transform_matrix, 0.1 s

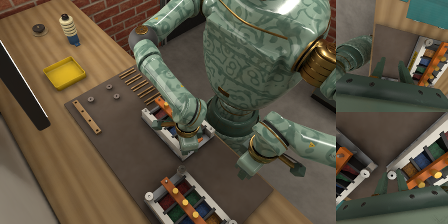R 467 95 890, 0 0 -100, -51 -86 0, 24. L 404 282 955, 0 0 -100, 100 0 0, 36. Base. Camera 737 325 1597, -37 -43 -82, -76 65 1
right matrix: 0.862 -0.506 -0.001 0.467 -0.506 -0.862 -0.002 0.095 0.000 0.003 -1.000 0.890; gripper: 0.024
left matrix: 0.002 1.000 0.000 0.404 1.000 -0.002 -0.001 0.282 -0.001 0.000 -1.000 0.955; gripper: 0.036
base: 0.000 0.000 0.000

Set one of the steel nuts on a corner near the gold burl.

right matrix: 0.863 -0.506 -0.003 0.467 -0.506 -0.863 -0.001 0.095 -0.002 0.003 -1.000 0.888; gripper: 0.037
left matrix: 0.002 1.000 0.000 0.404 1.000 -0.002 -0.002 0.283 -0.002 0.000 -1.000 0.955
